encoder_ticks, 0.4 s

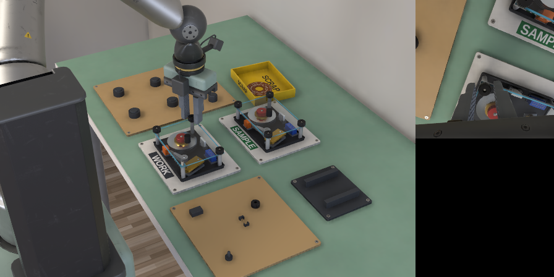R joints 15 51 -58 116 60 49 135, 268 -395 860, 0 0 -100, -89 -45 0, 25. Torso joints 529. Base. Camera -770 94 1657, 71 -36 -60, -46 -89 -2
2222,2629,1390,3371,2730,2609,3581,25,529,0,0,2048

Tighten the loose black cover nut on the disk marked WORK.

2304,2553,1510,3369,2614,2531,3034,25,529,0,0,2048
